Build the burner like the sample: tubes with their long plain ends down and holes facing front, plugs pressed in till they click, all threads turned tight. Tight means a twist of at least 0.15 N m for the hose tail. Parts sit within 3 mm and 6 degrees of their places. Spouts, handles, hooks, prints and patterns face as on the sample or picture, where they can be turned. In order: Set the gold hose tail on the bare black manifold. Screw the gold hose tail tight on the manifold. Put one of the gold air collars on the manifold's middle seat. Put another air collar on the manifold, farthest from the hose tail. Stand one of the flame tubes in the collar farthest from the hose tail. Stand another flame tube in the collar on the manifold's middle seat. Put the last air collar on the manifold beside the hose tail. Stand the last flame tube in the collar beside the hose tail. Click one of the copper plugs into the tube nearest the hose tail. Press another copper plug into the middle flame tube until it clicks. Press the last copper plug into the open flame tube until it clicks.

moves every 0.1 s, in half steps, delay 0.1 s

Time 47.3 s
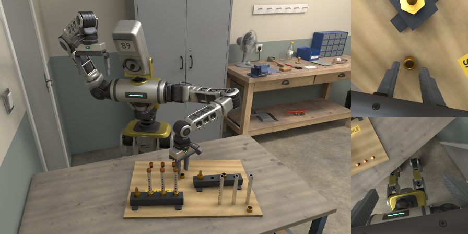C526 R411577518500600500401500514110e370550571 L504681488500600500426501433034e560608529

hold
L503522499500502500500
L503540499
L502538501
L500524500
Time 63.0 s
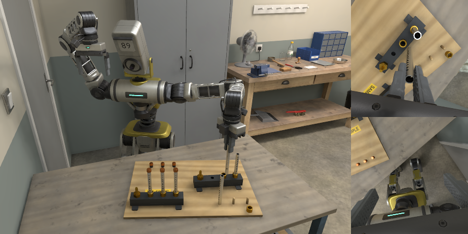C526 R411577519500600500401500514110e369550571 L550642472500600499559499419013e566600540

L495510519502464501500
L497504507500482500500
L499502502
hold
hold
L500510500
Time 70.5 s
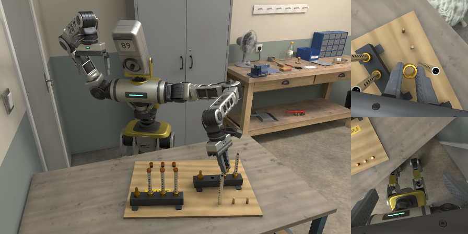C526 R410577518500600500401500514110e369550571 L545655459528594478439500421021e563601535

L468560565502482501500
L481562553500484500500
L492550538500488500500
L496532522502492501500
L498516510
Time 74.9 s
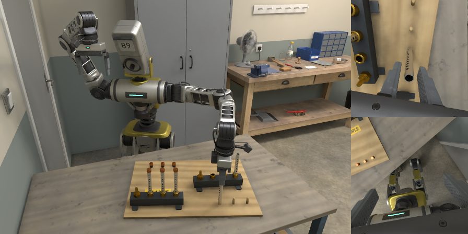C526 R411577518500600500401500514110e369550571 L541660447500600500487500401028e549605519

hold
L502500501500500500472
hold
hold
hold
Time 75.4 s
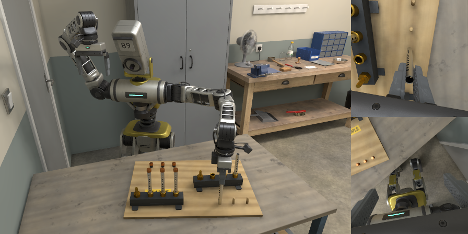C526 R410577518500600500401500514110e369550571 L541661447500600500487500401013e550606519

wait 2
L500488500
L500474500
L498456499
L499444502500496500500
L497440514500478500500
L495444530500454500500
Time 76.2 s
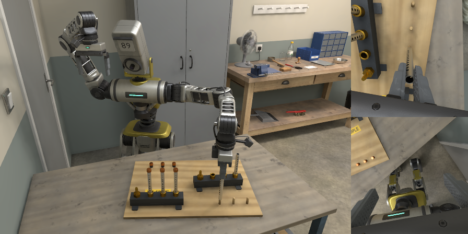C526 R410577518500600500401500514110e369550571 L541653447500600500488500401013e549603519

L492450553500436500500
L490454569500428500500
L486464578500424500500
L486476580502424501500
L487496577502428501500e540510552
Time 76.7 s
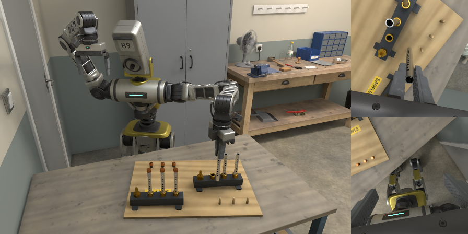C526 R411577519500600500401500514110e369550571 L538640462500600499542499409013e558599530

L490516565502436501500e533512547
L493526540502454501500
L498524516502470501500
L499514504500486500500
hold
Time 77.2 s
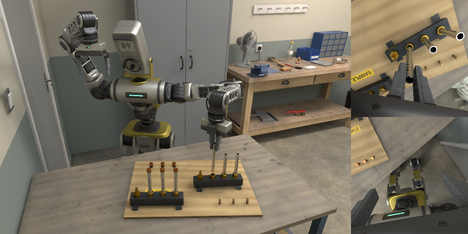C526 R411577519500600500401500514110e370550571 L536643475500600500580500441013e566602539

L500500500
hold
L500502500
L500510500
L502520501
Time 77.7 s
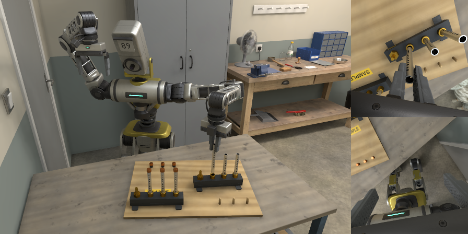C526 R411577518500600500401500514110e370550571 L536644475500600500581500442013e566602540

L502528501500502500500
L500528500
L498522499
L498516499
L500514500
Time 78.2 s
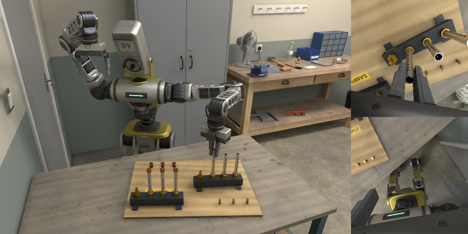C526 R411577518500600500401500514110e370550571 L536650475500600500581500441013e567604540

L500512500
L500508500
hold
hold
hold
L500510500
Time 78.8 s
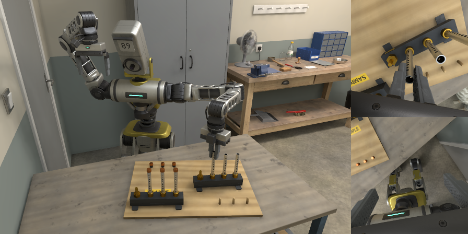C526 R410577518500600500401500514110e370550571 L536652475500600500581500441013e567605540

L500522500
L502522501
L500512500
L500506500
L500502500500500500515
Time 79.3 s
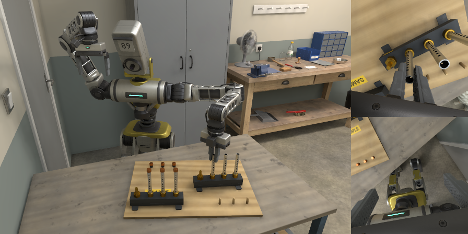C526 R411577518500600500401500514110e370550571 L536656475500600500581500441013e567606540

hold
hold
hold
hold
hold
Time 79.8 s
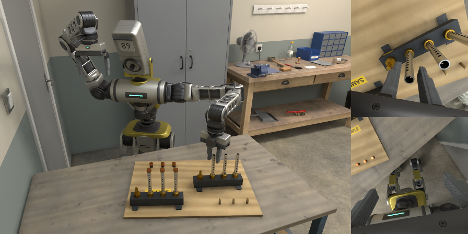C526 R410577518500600500401500514110e370550571 L536656475500600500581500441028e567607540

L500488500
L497470501
L492442503
L483420506500500500503
L463412518e488464493
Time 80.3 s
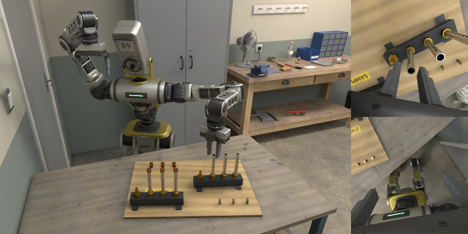C526 R411577518500600500401500514110e370550571 L535648476500600500581500441029e567605540

L442418527
L421442538500502500500
L405472545
L400504547
L402526548
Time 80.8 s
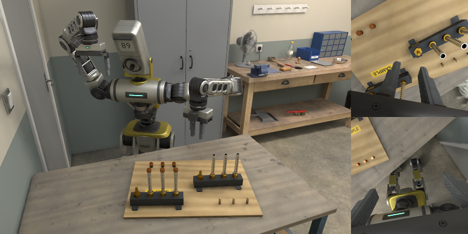C526 R410577518500600500401500514110e370550571 L516633485500600499580500440031e563597538

L405542545502502501500e477484476
L408554543e472484472
L411562540e470490467
L416570538e466496461
L422576536e459498456
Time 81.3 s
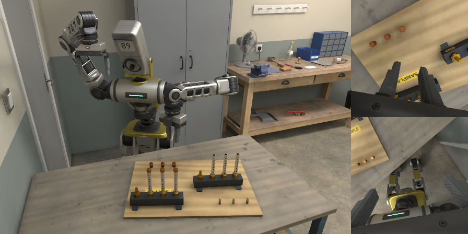C526 R410577519500600500401500514110e370550571 L492646496500600500580500440031e557593531

L424580535
L429584532499502502500
L434588530
L444586528
L454578523
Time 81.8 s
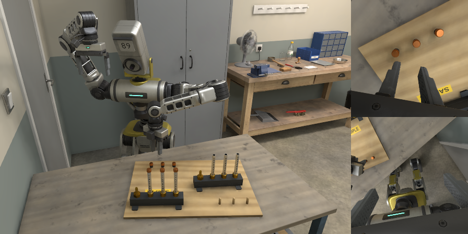C526 R411577518500600500401500514110e370550571 L473668505500600500579500439031e544595517

L468558515
L482536508500502500500e472508483
L493518502
hold
L500500500
